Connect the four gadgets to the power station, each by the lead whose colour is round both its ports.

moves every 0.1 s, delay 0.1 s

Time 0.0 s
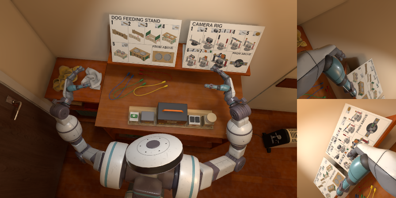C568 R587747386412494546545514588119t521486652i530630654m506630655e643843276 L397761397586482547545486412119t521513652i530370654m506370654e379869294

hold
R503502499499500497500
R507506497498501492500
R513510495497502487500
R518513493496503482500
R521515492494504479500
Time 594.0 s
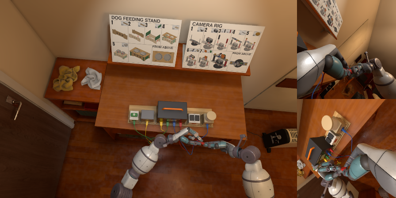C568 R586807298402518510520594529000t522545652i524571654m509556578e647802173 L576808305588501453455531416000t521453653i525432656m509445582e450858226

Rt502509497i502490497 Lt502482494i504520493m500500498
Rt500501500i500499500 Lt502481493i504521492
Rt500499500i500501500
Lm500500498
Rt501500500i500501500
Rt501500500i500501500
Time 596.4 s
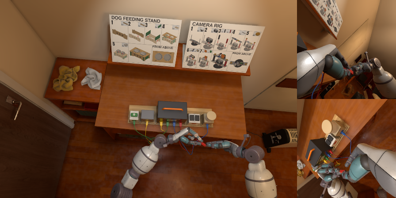C568 R592806298402520508521593531006t522539652i524576654m509555591e648801173 L576808305588501453455531416000t521452653i527433656m509445579e450858226

R494498519508493492500t500498501i500502501m500500502 L499507501500490498500
R484499522509491490500t500499500 L498511501500484497500
R483498522510492489500 L497512502500480497500
R484498521510493490500e479484517 L498513501500479497500e471505490
R485498520509493490500 L501511500501480497500
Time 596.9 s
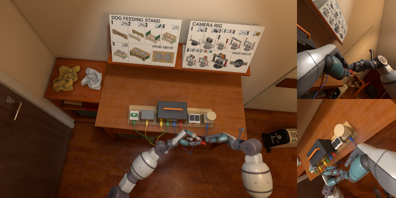C568 R588806308406535499530582548008t522537653i524578655m509555593e637794183 L576813307598498479481532407000t521452653i527433656m509445579e441864220

R488499516507495492500 L505506496501485497500
R492500511505497494500 L502505498500489497500e458439526
R495500507503498496500 L496506501499491499500e470447521
R495499507503498496500 L497510503498492501500e484466513
R494500507503498496500 L498506502499492501500e491475510
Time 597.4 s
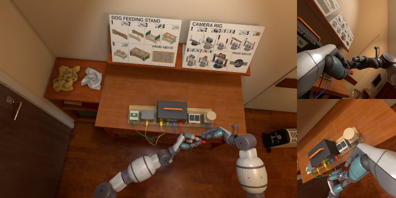C568 R585806314411545495535574557008t522537653i524578655m509555593e630789188 L576816307600494499501533406000t521452653i527433656m509445579e425842229

R494500508504498496500 L500506502499492500500e496482507
R492500512505496495500 L501507501497488500500
R487499517507494492500 L501508501494482501500
R483499520509494489500 L501512501491478502500
R482498521510494488500 L501513501490478502500
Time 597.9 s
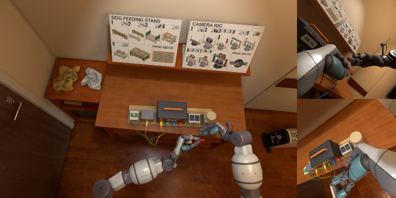C568 R581806320416554493537566566008t522537653i524578655m509555593e625787192 L575820309598495521521527406000t521452653i527433656m509445579e424835232

R483499521510494489500 L502513500489478501500
R484499521509494489500 L503511501489478501500
R484499521509495488500 L504512501489478500500e534509507
R483498521510495488500 L504511502490478499500e538511506
R483499520510495489500 L504510502490478497500e543517503
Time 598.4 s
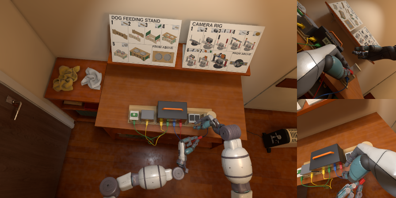C568 R572806332431572495540544580008t522537653i524578655m509555593e609781200 L575827312581504559558510419000t521452653i527433656m509445579e438836236

R483499520510495489500 L504510503490478496500e548530495
R483500520510496488500 L504510503490478496500e554541488
R482499520510496488500 L503511503491478495500e558546482
R483500520510497489500 L503511504491477494500e561541480
R483500520510497489500e480493505 L503512504492477493500e560527483
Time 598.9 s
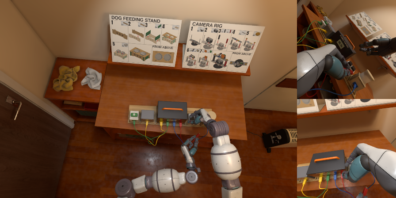C568 R565806341445583502540524588008t522537653i524578655m509555593e599778203 L575833314558510581581495442000t521452653i527433656m509445579e457850232

R483502520510497489500e482492504 L503511504492478493500e556512488
R484504519510497489500e483495503 L503511505493478492500e553504491
R487512514508498492500 L503511505493478492500e552500492
R493520508505499495500 L504513506494478492500e552497492
R499522504 L506513511496479492500e550493492
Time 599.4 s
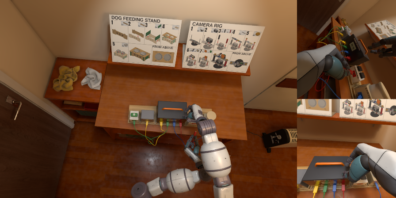C568 R558810350459591512538504592008t522537653i524578655m509555593e589776206 L575839316527517595595479477000t521452653i527433656m509445579e484857226

R501518501 L508513516499481493500e549488493
R500512500 L507511518501484496500
R499510498 L506510518503488498500
R500511497 L506508517503492499500
R500511496 L506508515503494499500e522483500
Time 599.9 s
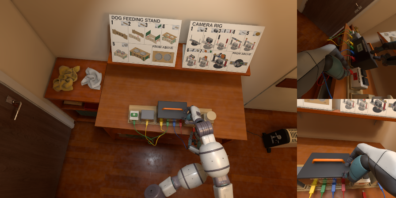C568 R558817350460591514538503593008t522537653i524578655m509555593e592780205 L577844324501515599596471503000t521452653i527433656m509445579e506851223

R500511496i499500500 L504505510502496499500e514485503
Rt499498501 L501503506
Rt500501500i500495499m500500499 L500503502499500500500
Rt500506499i500491498m500499496
Rt500501500i499499500m500499500
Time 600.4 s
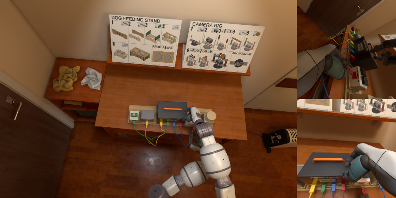C568 R558817349460591515538501593009t522538653i524579655m509555593e596781204 L578846327497513599595470507000t521452653i527433656m509445579e512846223

R500511500m500500501
hold
Ri498504501 L501502503
hold
Ri498505501
hold
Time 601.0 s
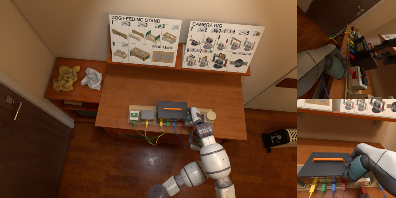C568 R558817349460591515538501593007t522538653i524576654m509554593e596781204 L578846328497513599595470507000t521452653i527433656m509445579e512846223

Ri498506501
L500502502
Ri498506501 L500502503500500499500
L501502504500500496500
Ri498507502 L502503505501500494500
L502503506501500493500e501497502
Ri498508502 L501503506501500494500e499495504
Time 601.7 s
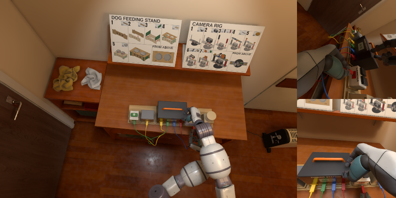C568 R558817349460591515538501593007t522538653i524577654m509554593e596781204 L578846329497512599594465507000t521452653i527433656m509445579e513846222

L501501505500500496500
hold
Ri498508502
Ri498509502
hold
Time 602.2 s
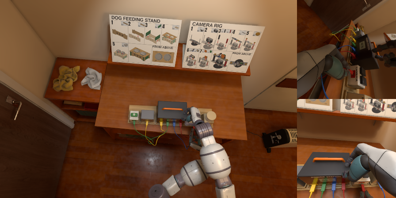C568 R558817349460591515538501593007t522538653i524577655m509554593e596781204 L579846330498512599591460507000t521452653i527433656m509445579e512845223

hold
Ri498510501 L500503502
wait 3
Ri497510502 L501503502
L501503503
Ri497511503 L501503504
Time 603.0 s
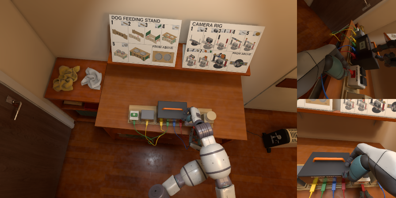C568 R558817349460591515538501593008t522538653i524578654m509554593e596781204 L579846330498512599591460507000t521452653i527433656m509445579e513845223

hold
hold
hold
L501502503
L500502503
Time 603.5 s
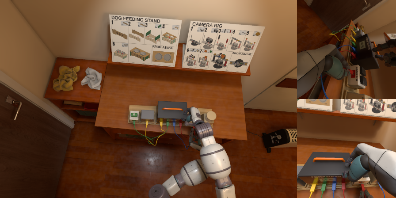C568 R558817349460591515538501593008t522538653i523577655m509554593e596781204 L579846330498512599591460507000t521452653i527433656m509445579e513845223

hold
Ri497512501
L501503503
hold
L501503503
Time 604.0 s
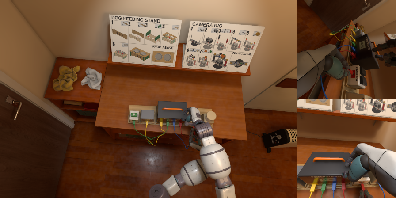C568 R558817349460591515538501593008t522538653i523578655m509554593e596781204 L579846331498512599591460507000t521452653i527433656m509445579e513845223

Ri497512502
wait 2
L500503502
Ri497512502 L500503501
hold
Ri497513502
hold
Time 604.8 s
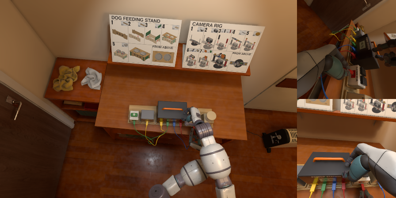C568 R558817349460591515538501593008t522538653i523578655m509554593e596781204 L579846330498512599591460507000t521452653i527433656m509445579e513845223

L501503503
L501503504e499497503
L501503504e498495504
L500503504e498495503
hold
hold
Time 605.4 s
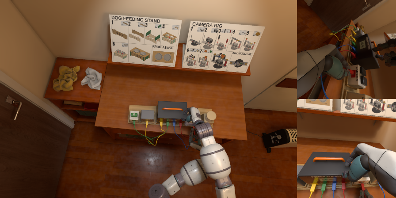C568 R558817348460591515538501593008t522538653i523578655m509554593e596781204 L579846331498512599591460507000t520452653i527433656m509445579e512843224

hold
L500502501
L500502498e499507497
L500501498498502498500e498511496
Ri497513503 L500501499496503497500
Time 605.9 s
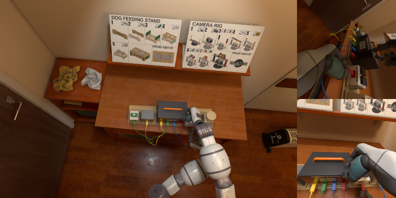C568 R558817349460591515538501593008t522538653i523578655m509554593e596781204 L579846330498512599591460507000t521452653i527433656m509445579e512844224

L499499502
hold
Ri497514502 L500503503499500500500
hold
Ri497514501
